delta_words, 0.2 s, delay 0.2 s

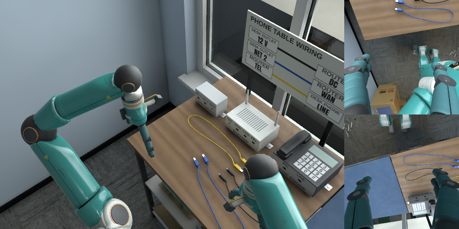R 152 893 398, 0 100 0, -44 0 90, 126, tips 0 -75 146, 12 74 147, -12 74 147. L -150 819 633, 1 100 0, 44 0 -90, 126, tips 0 75 145, 12 -74 147, -12 -74 147. Base. Camera 1175, -5 76 65, 100 7 0

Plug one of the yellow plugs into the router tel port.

R right 4 down 2 away 3 tipaway 0 L right 4 down 2 away 3 tipaway 0 B584514577
